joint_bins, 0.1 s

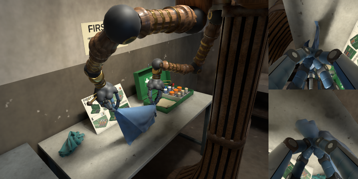R joints 47 25 -106 120 29 -101 -10, 388 75 1047, 0 16 -99, 14 98 16, 5, tips 0 -12 180, 9 -2 181, 0 13 179, -14 1 178. L joints 89 95 -122 117 104 -53 -125, 442 449 1162, -4 -37 -93, 77 58 -27, 0, tips 0 9 180, 11 2 181, 0 -10 179, -10 -1 178. Torso joints 650. Base. Camera -231 1122 1678, 56 -73 -40, -81 -59 -5

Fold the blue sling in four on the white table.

129 130 130 134 133 124 127 0 128 128 128 128 128 128 128 128 128 128 128 128 129 129 129 130 128 128 128 0 128 128 128 128 128 128 128 128 128 128 128 128 128 128 128 128
